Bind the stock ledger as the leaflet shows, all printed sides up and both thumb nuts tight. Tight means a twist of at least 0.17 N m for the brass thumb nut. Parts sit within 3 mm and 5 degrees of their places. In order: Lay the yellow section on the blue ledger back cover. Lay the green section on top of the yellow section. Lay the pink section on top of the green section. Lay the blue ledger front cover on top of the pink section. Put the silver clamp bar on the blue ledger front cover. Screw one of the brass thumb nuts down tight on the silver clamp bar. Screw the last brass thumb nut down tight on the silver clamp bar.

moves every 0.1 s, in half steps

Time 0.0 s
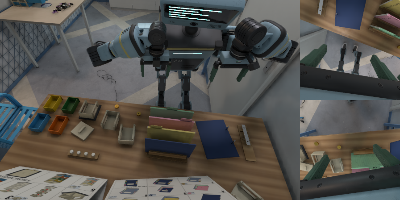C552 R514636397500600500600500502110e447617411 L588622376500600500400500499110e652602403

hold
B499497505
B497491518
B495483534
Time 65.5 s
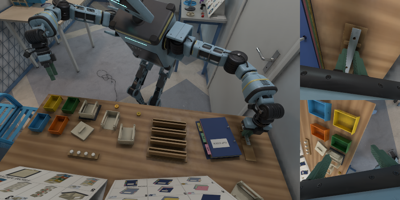C552 R372660417516591462462541583100e370608515 L635695346499600500599501487017e622634422

L500470500
L494442500
L463438498503494503500
L432448494507486508500
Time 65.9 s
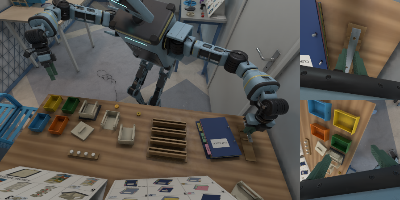C552 R372660417516591462462541583100e370608515 L632685346498600500599502489017e622633422

L415464491510478518500
L415476493508474525500
L426488494499478528500
L440498497490484527500
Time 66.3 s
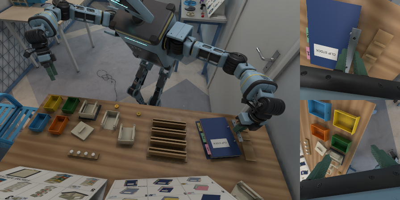C552 R372660417516591462462541583100e370608515 L614679344482598503598518506017e620634420

L466502499491492518500
hold
hold
hold
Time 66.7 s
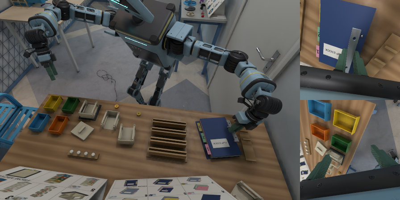C552 R372660417516591462462541583100e370608515 L610680344474597498596526508017e622633422

L509510501497500499500
L518522502
L515528501498500501500e506506504
L506528500e503508503
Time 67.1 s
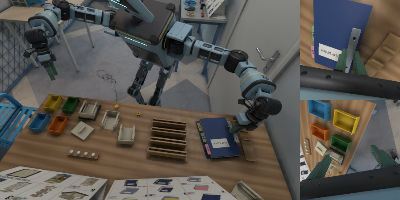C552 R372660417516591462462541583100e370608515 L613684345474597497596526508017e623633423

L503524501
L501518502
L503510501
L504506501
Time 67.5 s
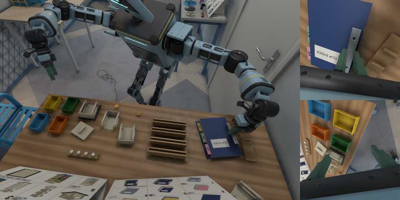C552 R372660417516591462462541583100e370608515 L613687345474597497596526508017e623634424

L506508500
L506508500
L504504501
hold
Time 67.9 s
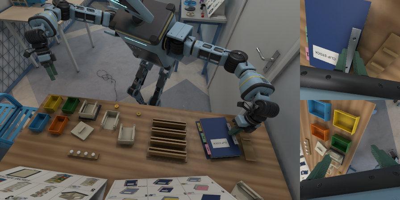C552 R372660417516591462462541583100e370608515 L613688345474596497596526507017e623634424

hold
L503506501501500485500
L503510501502500470500
L498510501503500465500
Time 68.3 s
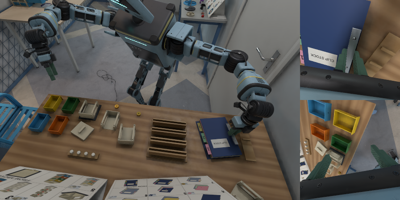C552 R372660417516591462462541583100e370608515 L614690345488599498599512508017e623634424

L496510501502498468514
L498504501500500481513
L498500501500500494500
hold
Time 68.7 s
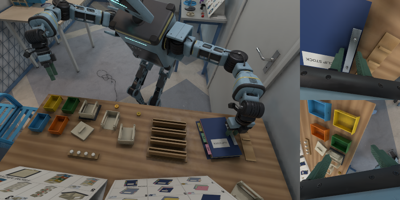C552 R372660417516591462462541583100e370608515 L613691345500600498600500508030e622634423

L500500500500500500510
L500490500
L500474500500500500507
L500452500
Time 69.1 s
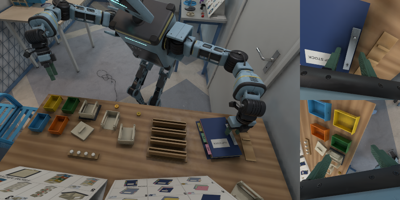C552 R372660417516591462462541583100e370608515 L613687345501600498600500508045e622634423

L500440500
L500458500
L500486500
hold
hold
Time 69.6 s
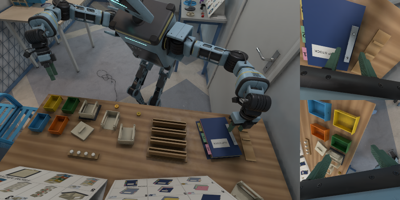C552 R372660417516591462462541583100e370608515 L613679345501600498600500508045e622633423

L458490512500498500500
L415480525501496502500
L401482532
L400490535
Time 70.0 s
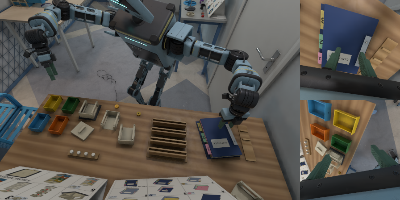C552 R372660417516591462462541583100e370608515 L599676350500600498600500510045e623632424

L398494535503498501500
L398496535
L399496537501498504500
L397496540
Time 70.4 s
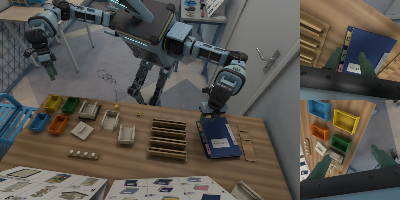C552 R372660417516591462462541583100e370608515 L577675358499600498599501511045e621633421

L397498540501500504500
L399498539
L399500539503502503500
L398504535
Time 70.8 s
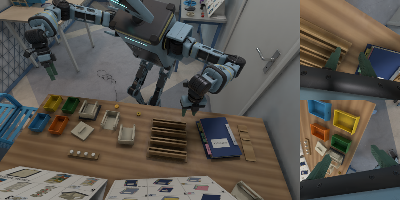C552 R372660417516591462462541583100e370608515 L555675366498600499599503511045e616635414

L396508530501500504500e455508450
L397510527e446506449
L397512525e437506446
L396516523502500499500e428510444
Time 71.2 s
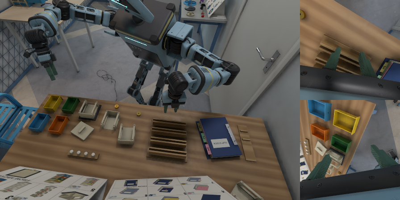C552 R372660417516591462462541583100e370608515 L532677373496600500599504511045e604637402

L397516521e425512448
L397518521499498498500e417514450
L397518521499498498500e408514453
L397522521499498498500e406510460
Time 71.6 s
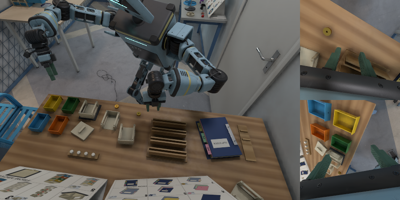C552 R372660417516591462462541583100e370609515 L509681377498600500599502512045e585640391

L403532521499496498500e407516469
L414534519499496496500
L447524512
hold
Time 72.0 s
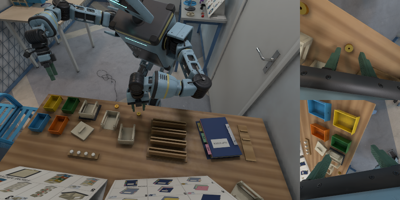C552 R372660417516591462462541583100e370609515 L491687381501600500599499514045e568643386

hold
L502500499501500502500
L500504500501500502493
L501520497
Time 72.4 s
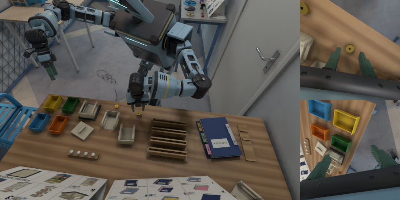C552 R372660417516591462462541583100e370609515 L491687381500600500599500514038e568643386

L503538497
L503542497
L502532499
L500522500
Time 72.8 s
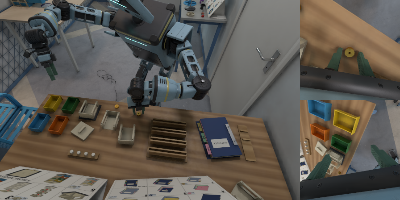C552 R372660417516591462462541583100e370609515 L492695381499600500599501514038e569647387

L500512500
L500506500
hold
hold
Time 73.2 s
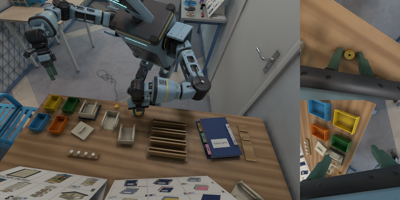C552 R372660417516591462462541583100e370609515 L492697381499600500599501514038e569647387

L500500500500500500462
hold
hold
hold
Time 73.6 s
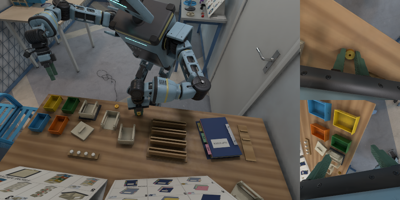C552 R372660417516591462462541583100e370609515 L492697381499600500599501514022e569647387

hold
hold
L500466500
L506434498501496502500
L537438491506482511500
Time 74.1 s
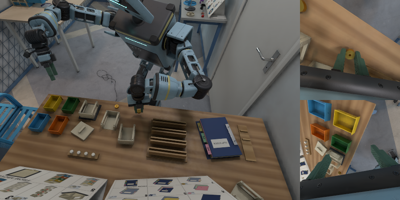C552 R372660417516591462462541583100e370609515 L493688380498600500599502517022e570645386

L573462483510468518500
L594478478510464522500
L598486479509466520500e618482554
L599490481510468518500e611480563
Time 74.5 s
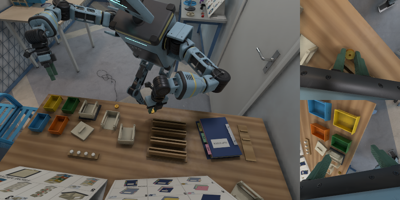C552 R372660417516591462462541583100e370609515 L513683376482598505589514542022e593642395

L599492481510466516500e600482569
L603496479510464516500
L602496482512462517500
L602494482513458519500
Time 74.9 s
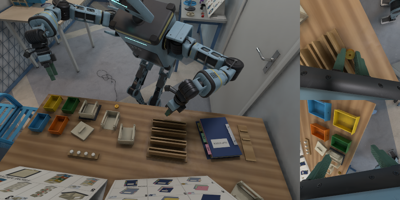C552 R372660417516591462462541583100e370608515 L535682372467594506571520567022e614637412

L602494482514454516500
L602494484515446514500e552476577
L602494484517440511500
L602492484517436507500
